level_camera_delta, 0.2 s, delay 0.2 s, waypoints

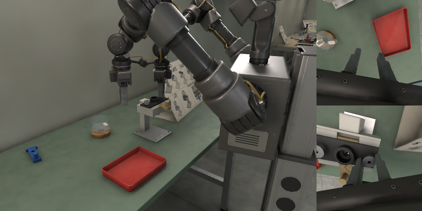R 16 379 1072, 0 100 0, 21 0 98, 27. L -129 330 862, 0 100 0, 30 0 -95, 37. Camera 570, 0 38 93, 100 0 0

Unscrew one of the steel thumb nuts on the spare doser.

R499500500500393500490 L499500500501498500500
